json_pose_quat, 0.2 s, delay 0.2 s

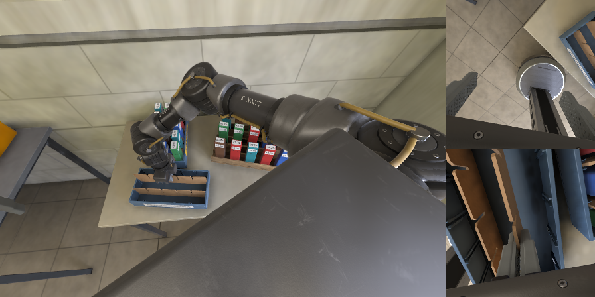R 483 -20 913, 0 0 -100, 79 -61 0, 3. L 431 330 1237, 0 0 -100, 0 -100 0, 110. Base. Head -35 57. Camera 108 -39 1615, 44 -31 -84, -57 -82 0
{"right": {"position": [0.483, -0.020, 0.913], "rotation": [0.000, -0.897, -0.443, -0.001], "gripper": 0.003}, "left": {"position": [0.431, 0.330, 1.237], "rotation": [0.000, 1.000, 0.000, 0.000], "gripper": 0.110}, "base": [0.000, 0.000, 0.000], "head": [-0.605, 1.001]}

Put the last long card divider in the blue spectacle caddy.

{"right": {"position": [0.484, -0.020, 0.885], "rotation": [0.000, -0.897, -0.442, 0.000], "gripper": 0.000}, "left": {"position": [0.430, 0.330, 1.237]}}
